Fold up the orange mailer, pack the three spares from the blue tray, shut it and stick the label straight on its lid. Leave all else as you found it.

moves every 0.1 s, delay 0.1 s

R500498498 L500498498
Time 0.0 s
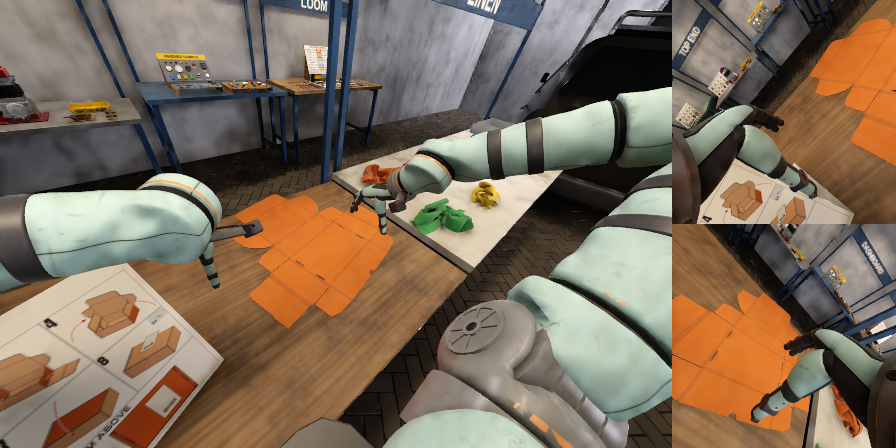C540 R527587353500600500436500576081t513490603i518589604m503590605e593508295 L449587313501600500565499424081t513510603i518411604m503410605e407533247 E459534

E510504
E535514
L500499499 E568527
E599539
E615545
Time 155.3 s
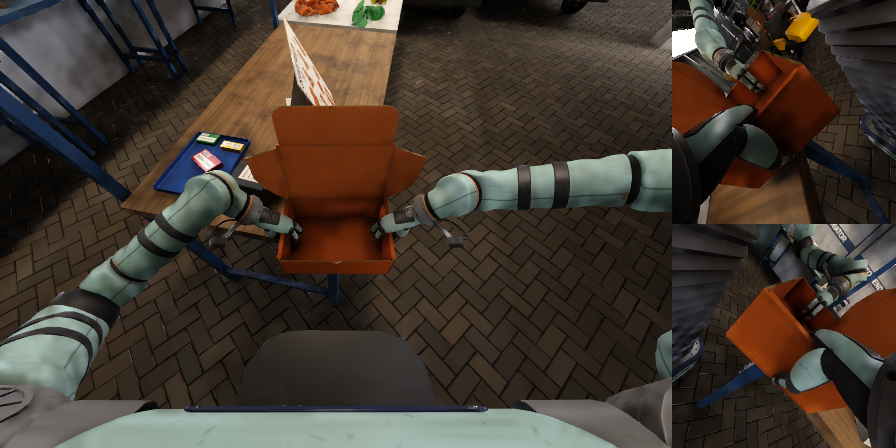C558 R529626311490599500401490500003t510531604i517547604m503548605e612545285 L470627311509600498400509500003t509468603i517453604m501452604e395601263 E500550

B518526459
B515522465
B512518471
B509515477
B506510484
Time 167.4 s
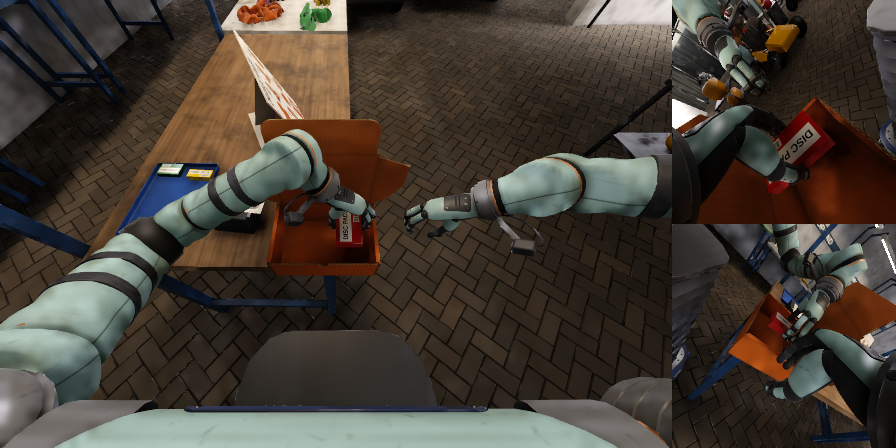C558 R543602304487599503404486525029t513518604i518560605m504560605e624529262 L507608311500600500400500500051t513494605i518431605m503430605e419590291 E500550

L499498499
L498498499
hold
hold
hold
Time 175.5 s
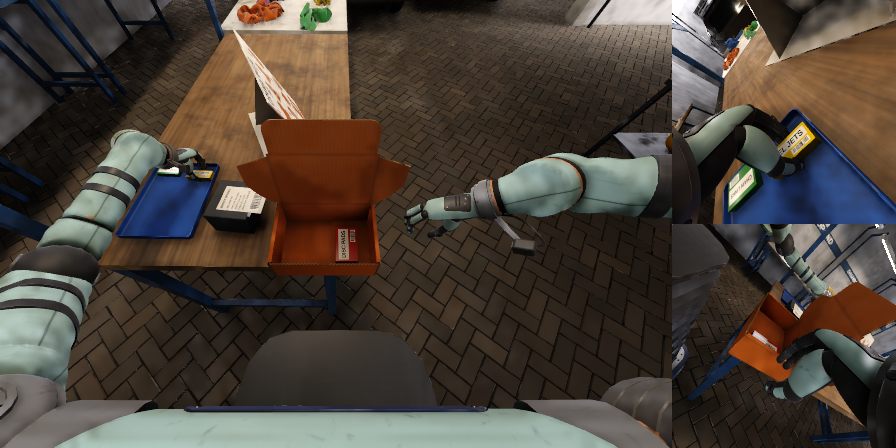C558 R543602304487599503404486525029t513518604i518560605m504560605e625529261 L394632372500600500493500400027t513483605i518443605m504443605e391586276 E500550

Li500508498m500504499
L500496499t501486497i499509498m500506499
L500484499m500506498
L500469499
L501457499
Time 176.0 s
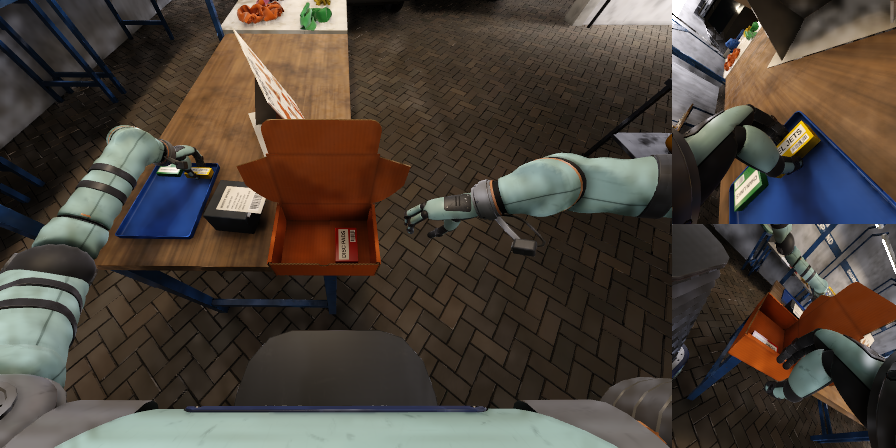C558 R543602304487599503404486525029t513518604i518560605m504560605e625529261 L394628372500600500493500400025t513480604i517443605m504443605e391585275 E500550

L502450496500501500500
L509453485500505500500
L517462473500509499500
L523477463500512499500
L527489457499514499500
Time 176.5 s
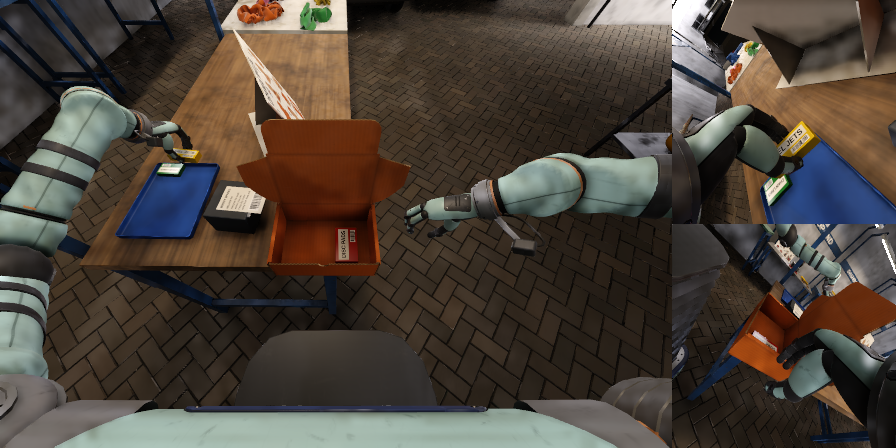C558 R543602304487599503404486525029t513518604i518560605m504560605e625529261 L399606364499600501484501401025t513481604i517443605m503443605e383578272 E500550

L529496455499515499500
L530499455499515499500
L530500454499516500500e490503475
L530499454499516500500e491502477
L530499454499515499500e492500479
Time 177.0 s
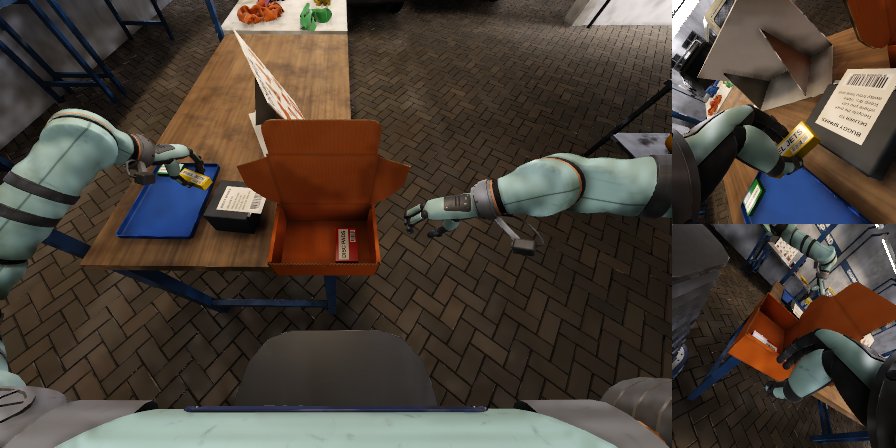C558 R543602304487599503404486525029t513518604i518560605m504560605e625529262 L413604343499600501460501408025t513481604i517443605m503443605e375578256 E500550

L530499454498515499500e493499480
L531499454498516499500
L532500457499517499500
L533501463499518499500
L534500471499518499500
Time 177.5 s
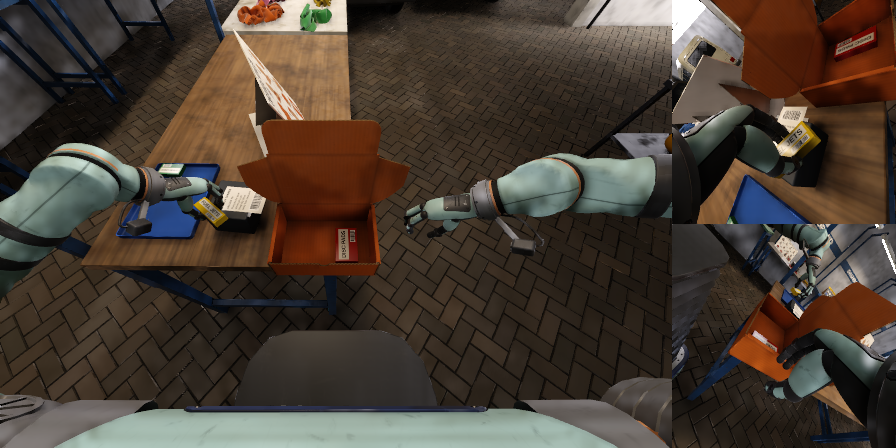C558 R543603305487599503404486525029t513518604i518560605m504560605e625529262 L432605317499600501432500426025t513481604i517443605m503443605e371578246 E500550

L535500481499519499500e507509515
L535501489499519499500e512512523
L534501494499519500500e514511527
L533501498500519500500
L534501500500519499500
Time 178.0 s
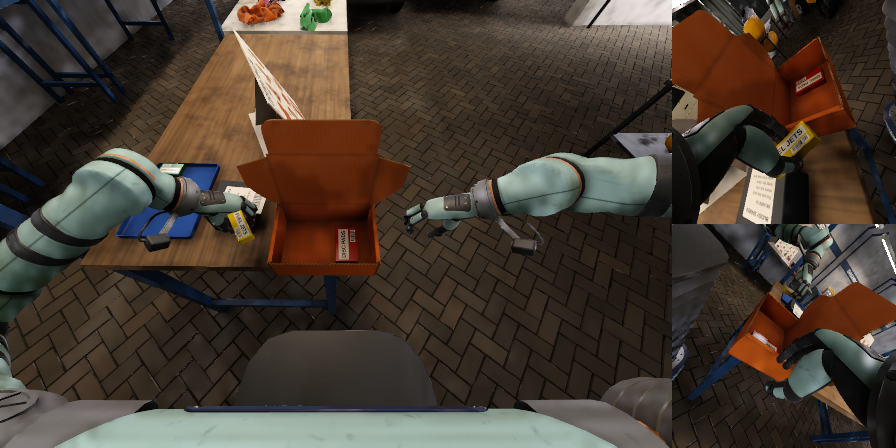C558 R543603304487599503404486525029t513518604i518560605m504560605e625529262 L450606310499600500411499454025t513481604i517443605m503443605e375582254 E500550

L534501501500518499500
L533501502500518500500
L532501502500518500500e526510529
L530501501500517499500
L526500501500514499500
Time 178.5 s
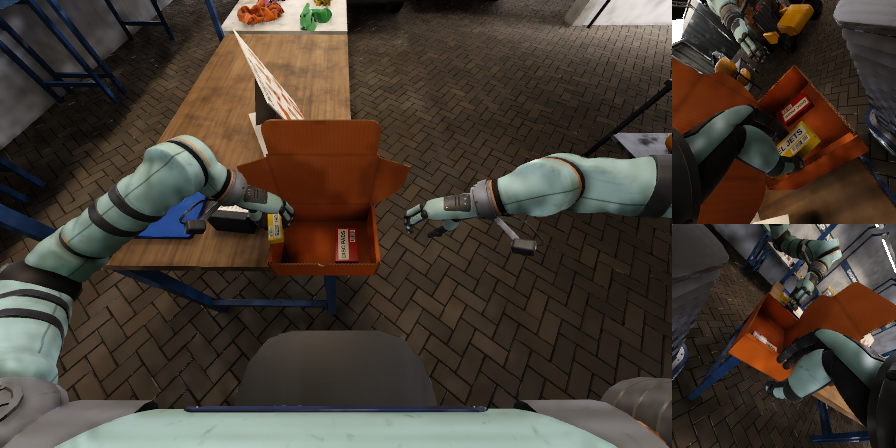C558 R543603304487599503404486525029t513518604i518560605m504560605e624529262 L468607311500600500401500487025t513481604i517443605m503443605e387586270 E500550

L517499500500510500500
L509499499500505500500
L504499499501502499500
hold
hold
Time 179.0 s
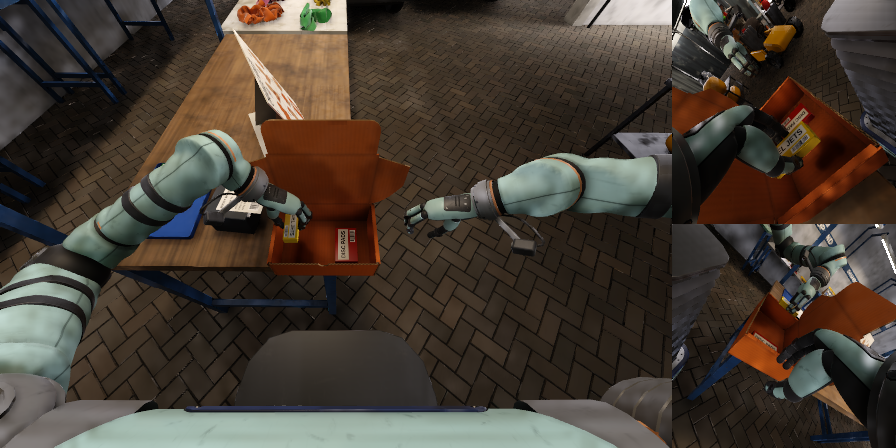C558 R543603304487599503404486525029t513518604i518560605m504560605e624529262 L475608311500600500400500501025t513481604i517443605m503443605e394588277 E500550

hold
hold
L500518499
L500538499
L500544499500500500500e509528482
L500541499e510526482
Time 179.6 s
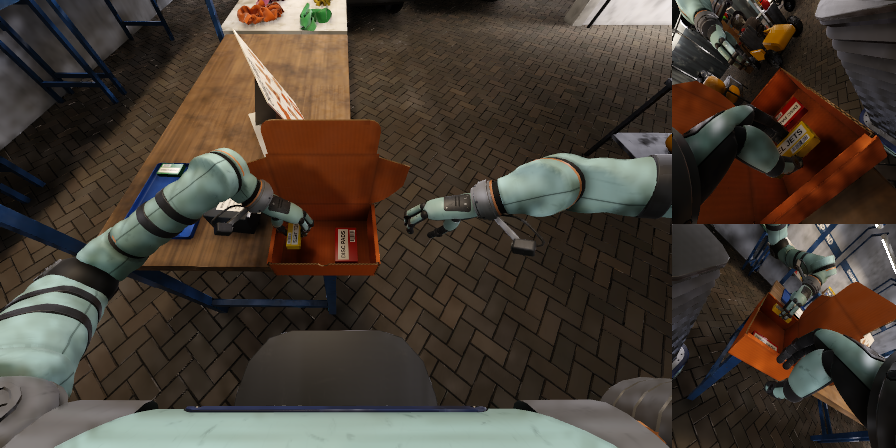C558 R543603304487599503404486525029t513518604i518560605m504560605e624529262 L475619311500600500400500500025t513481604i517443605m503443605e395593274 E500550

L500532498e508519486
L499522498t501489498i500507498m500503499e505512490
L499511499t500496500i500502500m500501500e503506495
Lt500501500i500499500m500499500e502502499
Lt500501500i500498500m500499500
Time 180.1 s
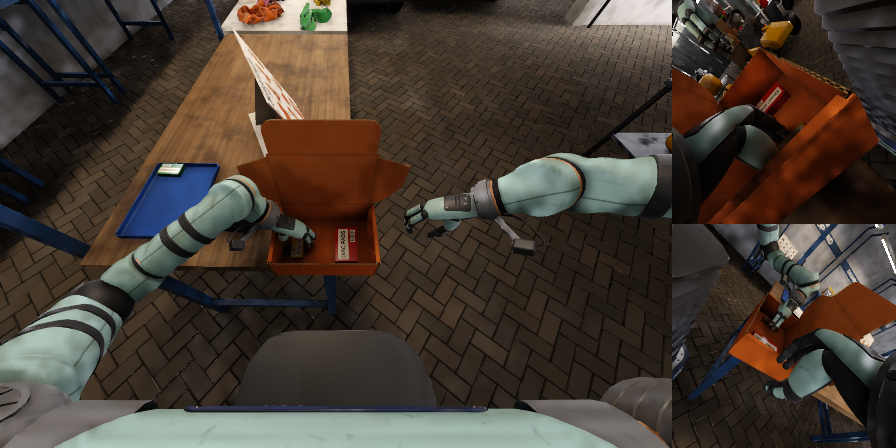C558 R543602304487599503404486525029t513518604i518560605m504560605e624529262 L475632311500600500400500501027t513482605i517442606m503442605e398602267 E500550

Lt500502500i500498500m500498500
Lt500502500i500498500m500498500
Lt500505500i500494500m500494500
Li500494500m500494500
hold
hold
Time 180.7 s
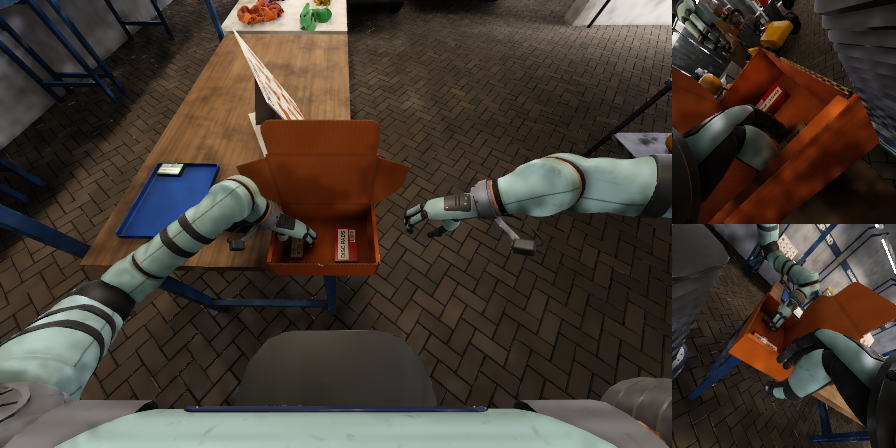C558 R543603304487599503404486525029t513518604i518560605m504560605e624529262 L475632311500600500400500500038t512486605i517435606m503435605e398602267 E500550

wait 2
L500496499t500502500i500498500m500498500
L500483499t500509499i500493500m500493500
L499468499t500511499i500491500m500491500
L499455499t500507500
L498449499500499500500t500504500
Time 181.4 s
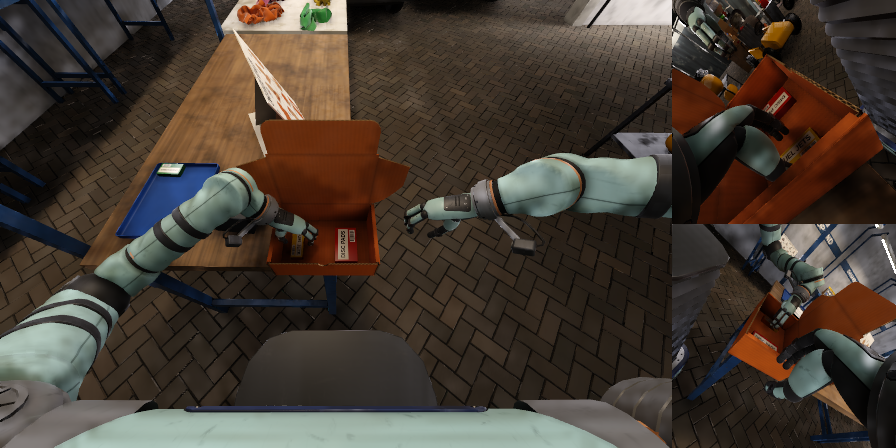C558 R543602304487599503404486525029t513518604i518560605m504560605e624529262 L475625311500600501400500500052t512493604i517429606m503429605e397598270 E500550

L489455498499494500500e486475510
L478467497499488500500
L471481496500484500500
L467492496500482500500
L466497496499482499500t500499500
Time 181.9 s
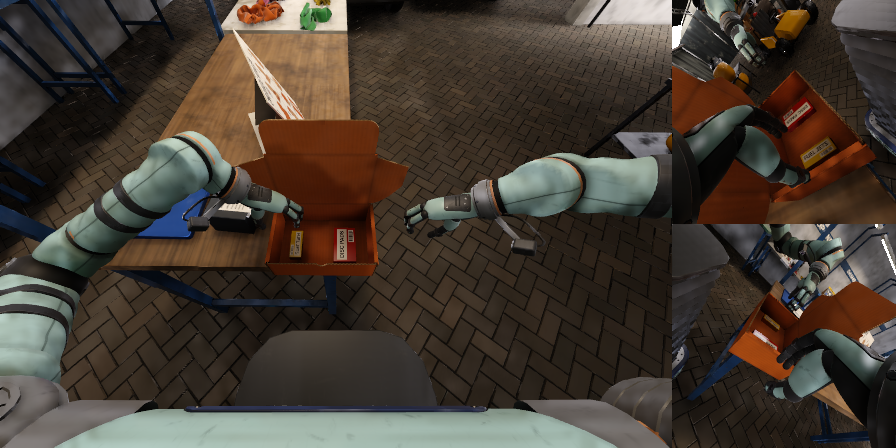C558 R543602304487599503404486525029t513518604i518560605m504560605e624529261 L469606310500600500401500488059t512497604i517425606m503425605e387586271 E500550

L467498497500482500500e479495469
L467499497500481500500
L466499498500481500500
L465498501500482501500
L464498504500482501500e487491475
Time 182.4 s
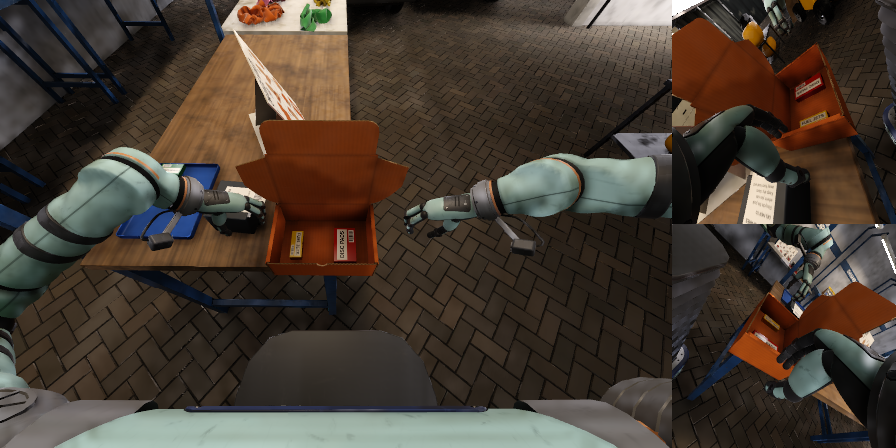C558 R543603304487599503404486525029t513518604i518560605m504560605e625529262 L449605309501600500413501451059t512496604i517425606m503425605e375581254 E500550

L461499511500481500500e491494478
L459499518500482500500e494494484
L459499526500484501500e497495494
L459500533500485501500e501499504
L460500537500487501500
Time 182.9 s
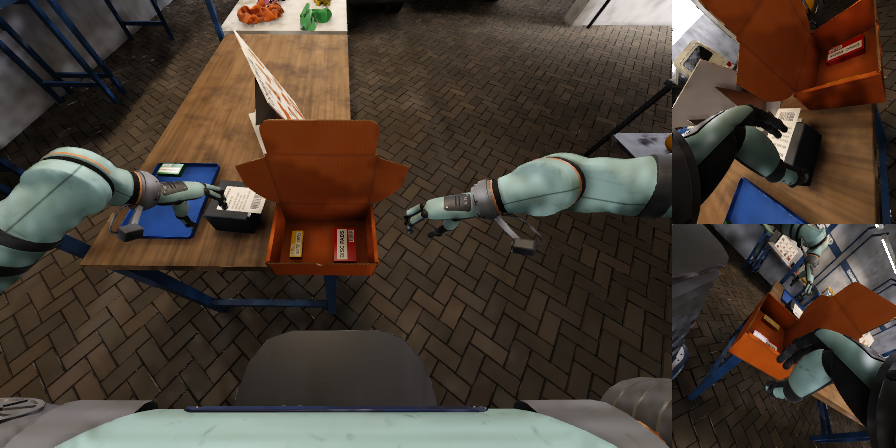C558 R543602305487599503404486525029t513518604i518560605m504560605e625529262 L427605318501600500434500425058t512496604i517425606m503425605e370577243 E500550

L462500537500488501500
L462500537501487501500
L462500537501487501500
L462500537501488501500
L462500538501488501500
